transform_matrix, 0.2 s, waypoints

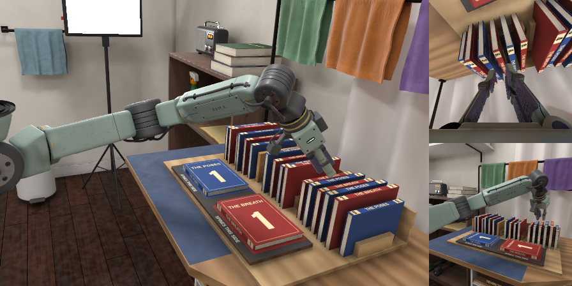R 908 -200 191, 64 -7 -77, 27 95 13, 19. Base. Camera 339 -748 526, 42 83 -36, 90 -43 5
matrix: -0.723 0.267 0.637 0.908 0.287 0.955 -0.073 -0.200 -0.628 0.130 -0.767 0.191; gripper: 0.019
base: 0.000 0.000 0.000

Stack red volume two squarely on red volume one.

matrix: -0.784 0.127 0.607 0.929 0.137 0.990 -0.029 -0.237 -0.605 0.060 -0.794 0.189
